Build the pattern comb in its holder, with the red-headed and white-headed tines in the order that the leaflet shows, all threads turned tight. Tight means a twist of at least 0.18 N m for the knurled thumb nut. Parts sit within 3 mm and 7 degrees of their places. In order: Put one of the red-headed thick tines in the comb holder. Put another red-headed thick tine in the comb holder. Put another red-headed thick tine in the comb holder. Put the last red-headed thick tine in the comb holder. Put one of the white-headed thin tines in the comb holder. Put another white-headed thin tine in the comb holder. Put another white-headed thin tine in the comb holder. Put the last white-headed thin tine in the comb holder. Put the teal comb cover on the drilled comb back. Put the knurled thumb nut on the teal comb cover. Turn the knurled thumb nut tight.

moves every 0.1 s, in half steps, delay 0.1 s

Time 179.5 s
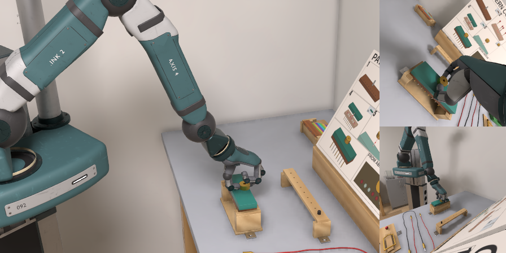C526 R520688545500600500595500533012t519528607i518566608m506545569e458556520

Rt501496500i499504500
Rt497498500i503503500
Rt490500500i508500500
Rt486502500i513496500
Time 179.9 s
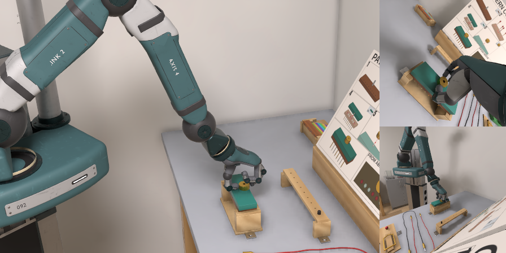C526 R520688545500600500595500533016t516526607i521569608m506545569e458556520

Rt487503500i511495500
Rt493504499i505495499
Rt500506499i500494499
Rt504507499i497493498
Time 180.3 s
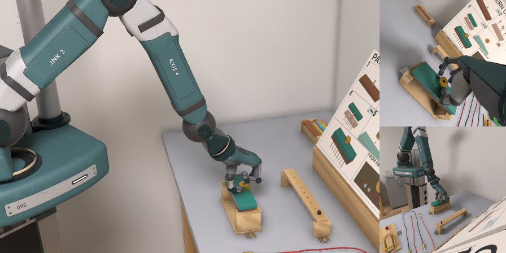C526 R520688545500600500595500533008t504530606i531562608m506545569e458556520

Rt505505500i497494499
Ri497497500
Rt505502499i497498499
Rt506502499i496499499
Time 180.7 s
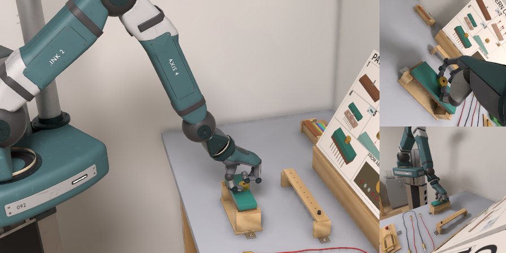C526 R520688545500600500595500533006t506532607i528561608m506545569e458556520

Rt508501498i495499498
Rt509501498i494499498
Rt509501498i493498498
Rt508502498i494496498
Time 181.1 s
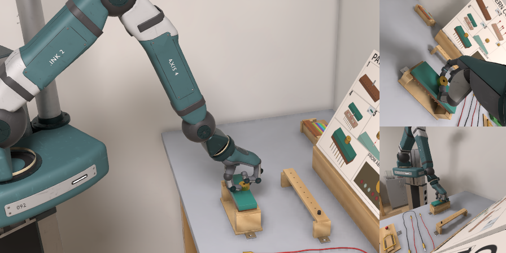C526 R520688545500600500595500533009t513530607i522565608m506545569e458556520

Rt506502498
Rt504498499i498499499
Rt503497499i499502500
Rt502497499i499504500
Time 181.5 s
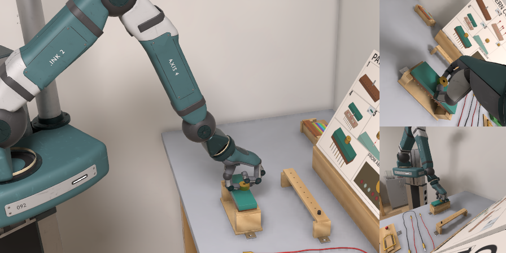C526 R520688545500600500595500533013t519528607i517566608m506545569e458556520

Rt499498500i501504500
Rt493499500i506501500
Rt488501500i512498500
Rt486503500i512495500
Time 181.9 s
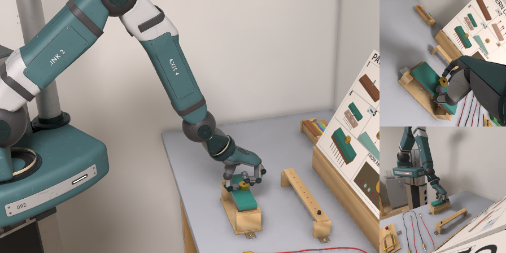C526 R520688545500600500595500533016t512526607i524568608m506545569e458556520

Rt491504500i508495500
Rt497505500i501494499
Rt503506499i498494498
Rt504507499i496494498
